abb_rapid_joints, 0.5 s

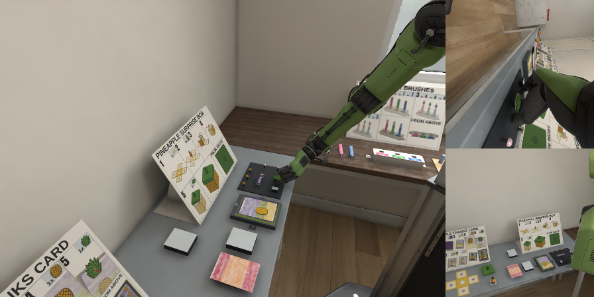R joints -28 34 30 58 -27, 138 -536 25, 54 -54 -64, 73 69 3, 33, tips 15 14 125, 15 79 125, 6 43 74, -10 40 66. Torso joints 861. Camera 745 150 728, -38 -76 -53, -89 45 -2
MoveAbsJ [-28.1,34.5,29.7,58.3,-26.7], vmax, fine, tool0;
g_MoveTo 32.7;
Set_thumb [14.5,13.7,124.5];
Set_index [15.2,79.5,125.2];
Set_middle [6.4,43.5,74.0];
Set_ring [-10.0,40.3,65.8];
Set_torso [861.1];

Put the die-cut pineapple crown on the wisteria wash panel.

g_MoveTo 18.6;
Set_thumb [15.4,23.3,123.9];
Set_index [15.8,69.2,124.8];
Set_middle [6.4,43.5,71.0];
Set_ring [-10.0,40.4,62.8];
